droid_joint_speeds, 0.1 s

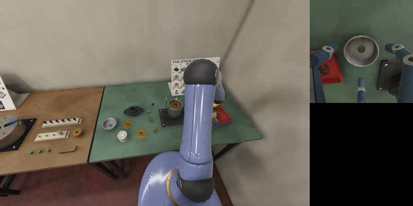R joints 3 37 -42 116 37 41 -127, 387 -244 933, 0 0 -100, 51 86 0, 110, tips 0 -63 147, 54 31 147, -55 32 146. Torso joints 595. Base. Head -9 49. Camera 17 139 1616, 65 -10 -75, -15 -99 0

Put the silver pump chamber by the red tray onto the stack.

[0.00, 0.00, 0.00, 0.00, 0.00, 0.00, 0.00, 0.23, 0.000, 0.000, 0.000, 0.000, 0.000, 0.000, 0.000, 0.000, 0.000, 0.000, 0.000, 0.000, 0.00, 0.00, 0.00]
